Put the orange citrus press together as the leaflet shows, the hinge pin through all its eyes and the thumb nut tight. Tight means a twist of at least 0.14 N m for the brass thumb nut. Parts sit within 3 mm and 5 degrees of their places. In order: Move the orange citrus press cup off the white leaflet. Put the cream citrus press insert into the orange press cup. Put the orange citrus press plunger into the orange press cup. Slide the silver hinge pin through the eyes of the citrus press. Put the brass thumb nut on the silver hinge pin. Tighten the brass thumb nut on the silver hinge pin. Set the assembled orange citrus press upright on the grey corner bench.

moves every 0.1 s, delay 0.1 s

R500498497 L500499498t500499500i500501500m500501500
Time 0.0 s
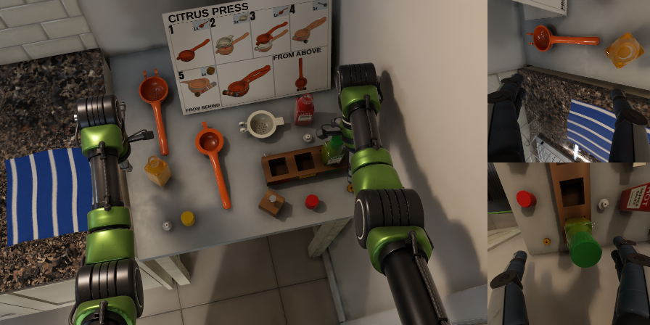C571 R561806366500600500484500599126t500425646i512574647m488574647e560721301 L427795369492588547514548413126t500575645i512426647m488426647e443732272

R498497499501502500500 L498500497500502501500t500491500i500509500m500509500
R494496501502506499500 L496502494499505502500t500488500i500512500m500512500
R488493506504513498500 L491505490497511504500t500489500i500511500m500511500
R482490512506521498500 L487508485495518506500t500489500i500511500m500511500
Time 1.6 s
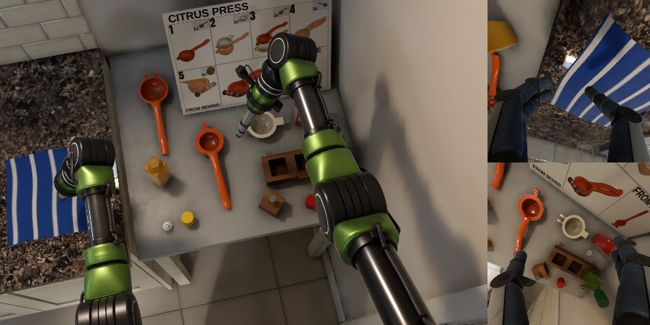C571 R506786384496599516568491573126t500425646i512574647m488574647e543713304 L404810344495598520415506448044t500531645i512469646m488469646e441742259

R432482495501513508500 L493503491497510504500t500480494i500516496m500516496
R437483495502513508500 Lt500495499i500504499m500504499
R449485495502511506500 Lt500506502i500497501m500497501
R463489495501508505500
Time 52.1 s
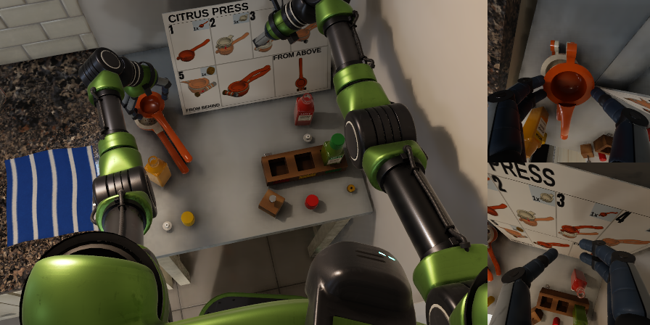C571 R517777428483593532586498552032t500475645i512524647m488524647e557710335 L438816402506600492583500556067t500542645i512458647m488459647e445737315

L495503494500501501500
L493507492500502501500
L493509492
L496508494
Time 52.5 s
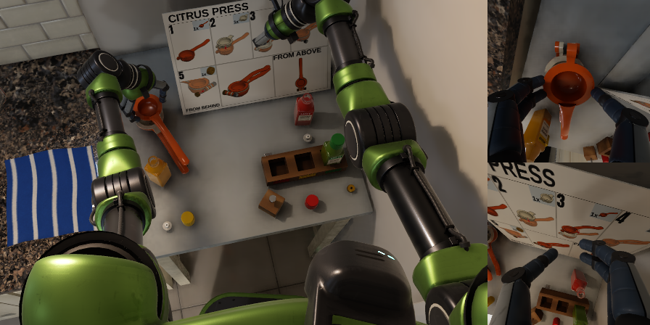C571 R517777428483593532586498552032t500475645i512524647m488524647e557710335 L437817400505600492583500556067t500542645i512458647m488459647e444738315

L498506496
hold
hold
hold
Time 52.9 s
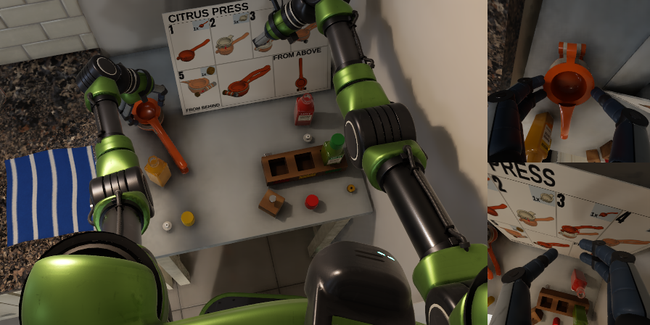C571 R517777428483593532586498552032t500475645i512524647m488524647e557710335 L435820399505600492584501555067t500542645i512458647m488459647e444737315

hold
hold
hold
hold
L502498498
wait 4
L502499499500501500500
L502500498
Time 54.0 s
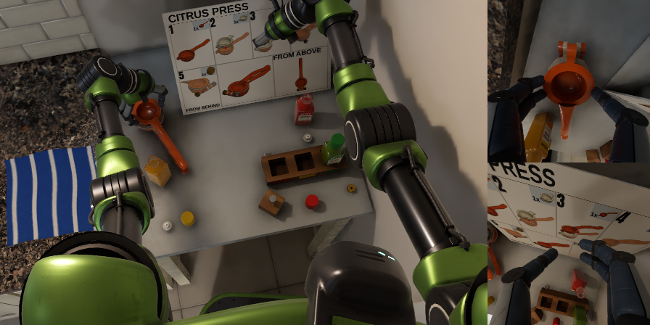C571 R517777428483593532586498552032t500475645i512524647m488524647e557710335 L436820399505600492584501555067t500542645i512458647m488459647e444737315

L502502498
L502503498
L501504498
L501503499
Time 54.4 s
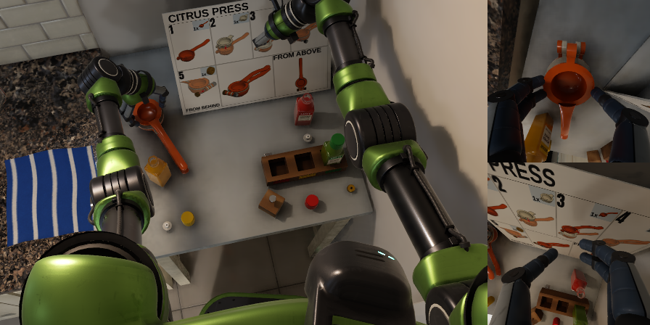C571 R517777428483593532586498552032t500475645i512524647m488524647e557710335 L436822399504600492584501554067t500542645i512458647m488459647e444737315

L501502498
L501501499501500500500
hold
hold
